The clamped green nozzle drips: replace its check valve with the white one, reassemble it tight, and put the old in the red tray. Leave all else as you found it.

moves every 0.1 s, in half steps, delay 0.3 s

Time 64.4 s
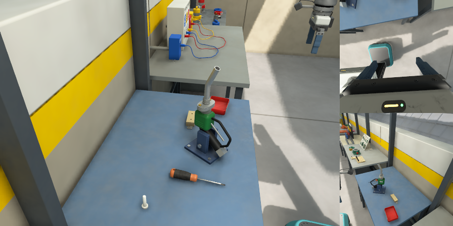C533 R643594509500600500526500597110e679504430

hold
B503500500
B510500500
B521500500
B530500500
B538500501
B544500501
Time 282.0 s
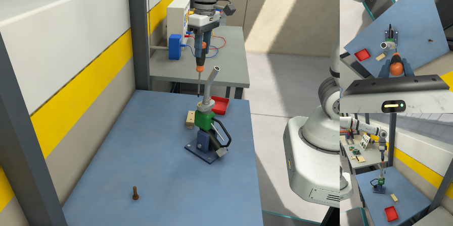C533 R528582460500600500438500421033e614503431

hold
hold
hold
hold
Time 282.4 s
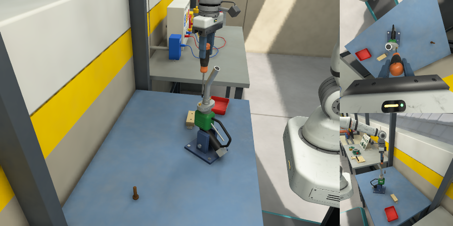C533 R530584461501600500439500421033e615503431

R496506501
R491520504
R489530504
R493530503
R498524500
R502520500
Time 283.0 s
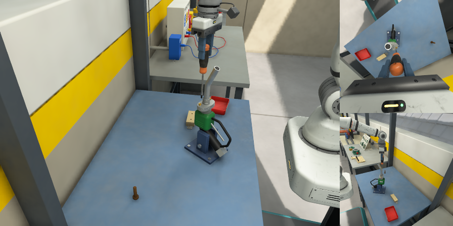C533 R529586461501600500439500421033e613503432

R500516500
R500512500
R498510500500508500500
R498508500500522500500
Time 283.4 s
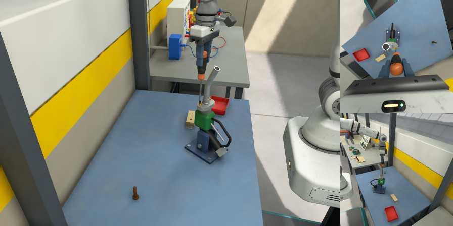C533 R528591462501600500439500421033e611503432

R498506500500546500500
R502504500500572502500
R500504500500590502500
R498504500500598500500
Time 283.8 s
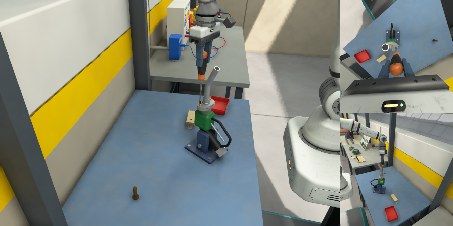C533 R528591462501600500431501428033e611503432

R498504501498600500500
R498504501498600500500
R500506500500600502500
R498506500500600500500
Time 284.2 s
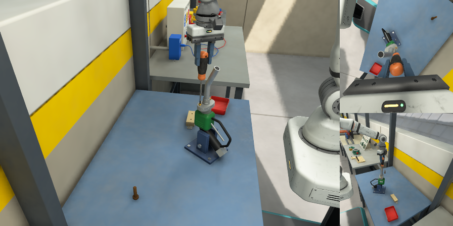C533 R528591462501600501401501483033e611503432

R498504500500600500500
R500504502498600501500
R500504500500598502500
R500504500500598502500
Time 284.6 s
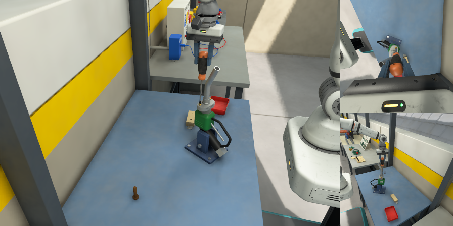C533 R528591462501600500414500551033e611504433

R498504500500600500500
R500506502498600501500
R500506500500600502500
R500506500500598502500
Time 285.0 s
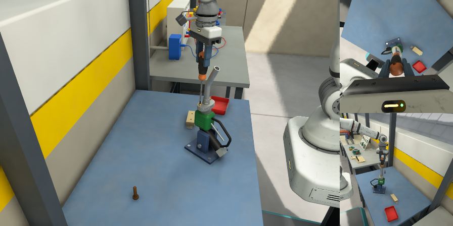C533 R528591462501600500468500595033e611504433

R498504500500598500500
R500506502498598501500
R500506500500598502500
R500506500500598502500
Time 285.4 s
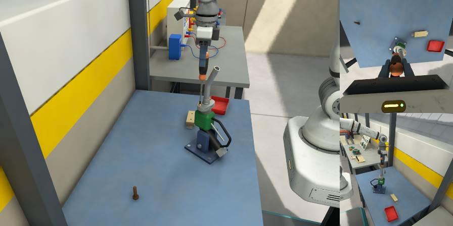C533 R528591462501600501536499593033e611504433

R500504498500600502500
R500504498500600502500
R500506500500598502500
R500506498500598502500
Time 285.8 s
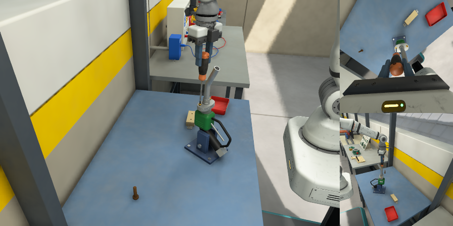C533 R528591462501600500588499548033e611503433

R499506498500600502500
R500506500500600502500
R500506502498600501500
R500506502498600501500
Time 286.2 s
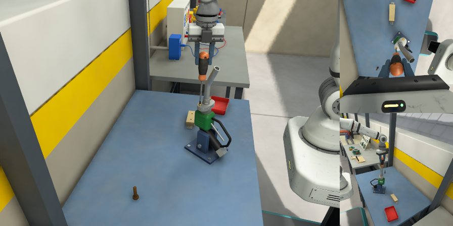C533 R529591462501600500598500480033e612503432

R496504499500600500500
R498504500500600500500
R496504499500598500500
R500506500500594502500
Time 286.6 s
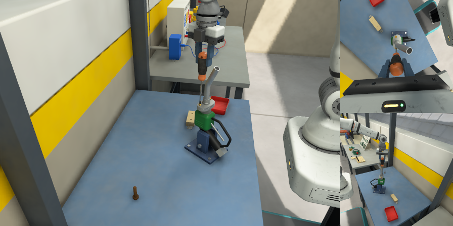C533 R529591462500600500561499421033e612503433

R500506498501564502500
hold
R498506500500506500500
hold
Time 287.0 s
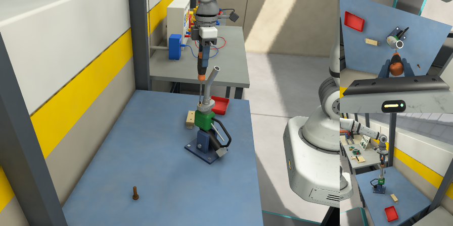C533 R529591462501600500500500400033e612503432

hold
R500496500
R498490500500492500500
R500488500500450500500
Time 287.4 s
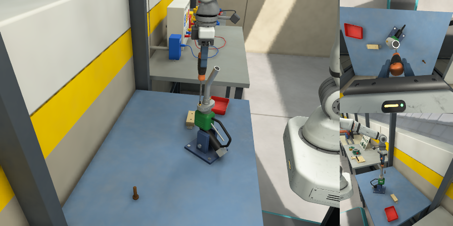C533 R529591462501600500494500400033e612503432

R500494500500406500500
R501498502500384500500
R501500502500378500500
R502498500500378500500
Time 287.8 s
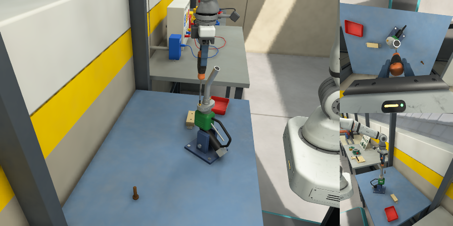C533 R528590462501600500517500402033e612503432

R500498500500378500500
R500498502500378500500
R500500502500376500500
R500500500500376500500
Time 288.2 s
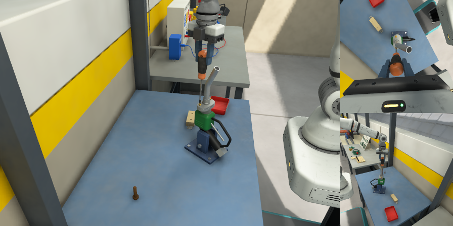C533 R529590462500600500586500449033e612503432

R500500500500378500500
R496500499500378498500
R496498501500378498500
R500500500500376500500
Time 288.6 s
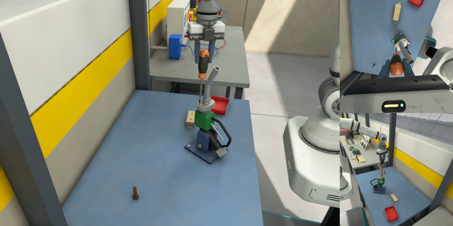C533 R529590462500600500594500535033e612503432

R502500500500376500500
R500498500500378500500
R498498500500378500500
R500500498500378500500
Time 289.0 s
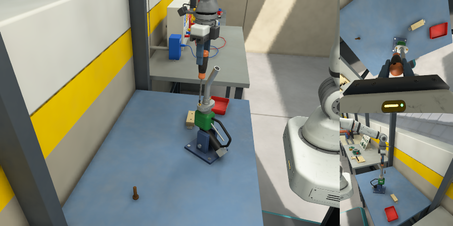C533 R528590462500600500533500594033e612503432

R502500499500376500500
R500500500500376500500
R500500500500378500500
R501500496502378500500
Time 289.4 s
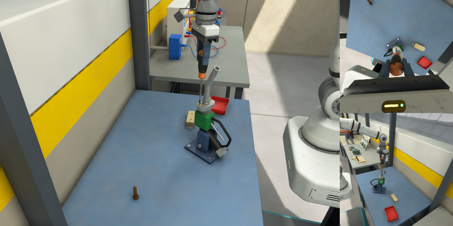C533 R528590462500600500449500586033e612503432

R503498497502376500500
R502498500500376500500
R502500500500378500500
R500502500500378500500
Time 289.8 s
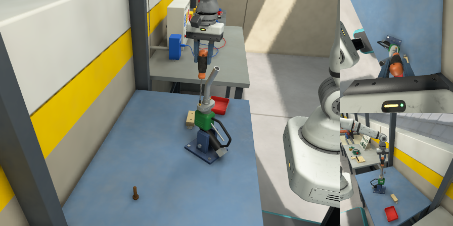C533 R528590461500600500401500515033e612503432

R500502498500386500500
R500500500500426500500
R500500500500470500500
hold
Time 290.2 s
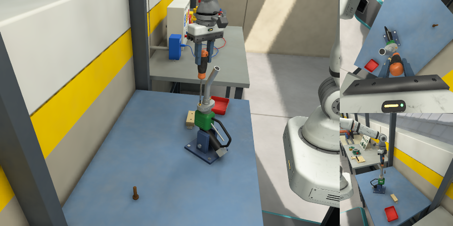C533 R528590461500600500425500434033e612503432

hold
hold
R502504500
R502510500500502500500
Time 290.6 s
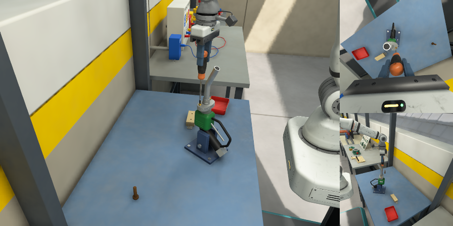C533 R528590461500600500442500418033e612503432

R500512500500516500500
R498512500500532500500
R498510500500552500500
R498510501498568500500
R498508501498578500500
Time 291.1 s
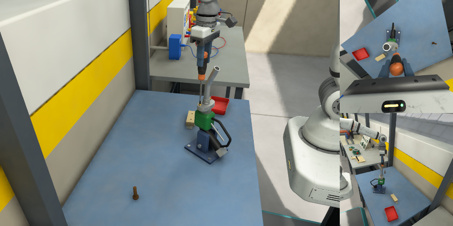C533 R529591461500600500436500423033e612503432

R498508500500580500500
R498506500500580500500
R502506500500578502500
R500508500500578502500
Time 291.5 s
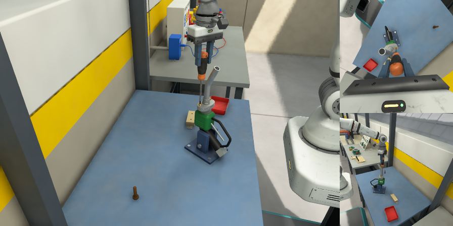C533 R528591462501600500408500461033e611503432

R498508500500578500500
R498506501498580500500
R498508501498580500500
R498508500500580500500
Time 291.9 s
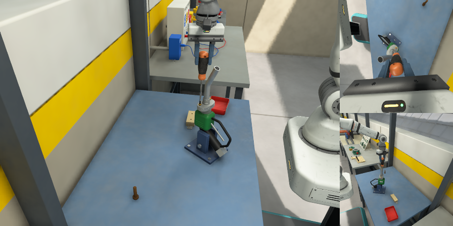C533 R528591462500600500401500516033e612503432

R498506500500578500500
R498506500500578500500
R500508500500578502500
R500508500500580502500
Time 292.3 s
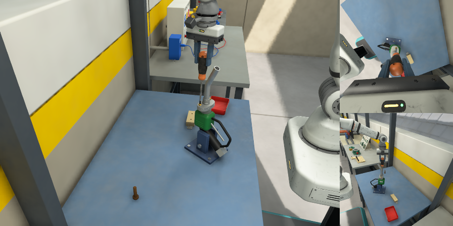C533 R528591462501600500425500566033e611504433

R500508500500580502500
R501508502498578501500
R500506502498578500500
R500506502498580500500
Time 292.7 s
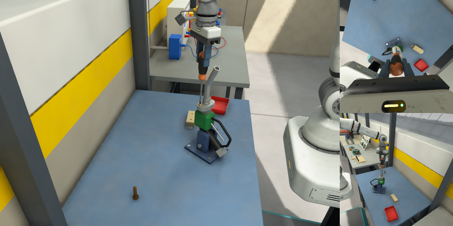C533 R528591462500600501471500596033e611503433

R499508498500580500500
R499508498500578500500
R502506499500578502500
R501506502498578501500
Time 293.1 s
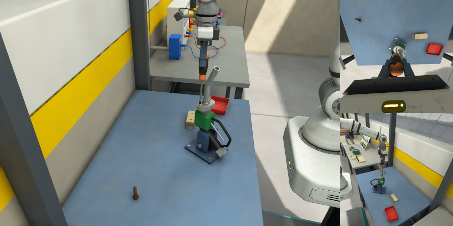C533 R528591462501600500526500596033e611503433

R501508502498578501500
R498508501498580500500
R499508498500580500500
R499506498500578500500
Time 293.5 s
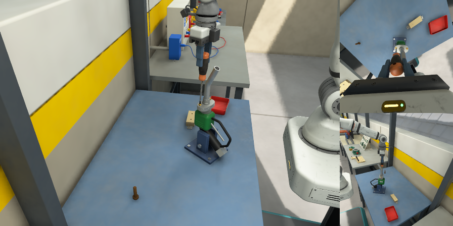C533 R529591462500600500573500568033e611503433

R500508498500578502500
R500506498500578502500
R500508498500580502500
R500508498500580502500
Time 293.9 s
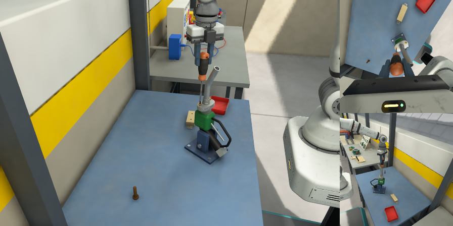C533 R529591462501600500598499519033e611503433

R500508502498578501500
R500506502498578501500
R497506497500578500500
R496508499500580500500
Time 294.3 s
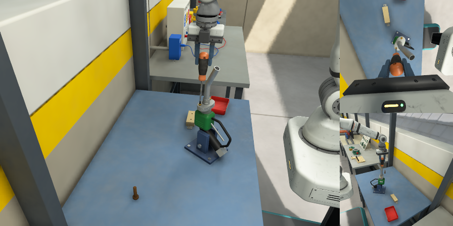C533 R529591462500600501593500464033e612503432

R500508500500580502500
R500508500500578502500
R500508500500578502500
R498506500500578500500
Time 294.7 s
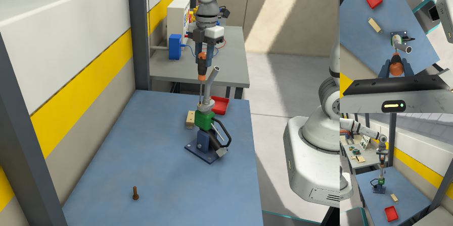C533 R529591462501600500560499420033e611503433

R498506500500574500500
R498508500500548500500
hold
R498506500500504500500
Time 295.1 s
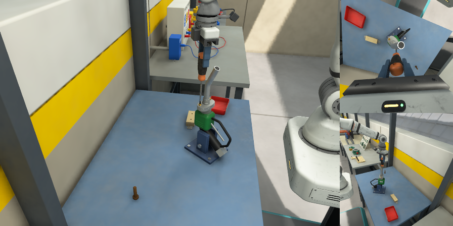C533 R529591462500600500509500400033e612503432

hold
hold
R500498500
R502492500500492502500
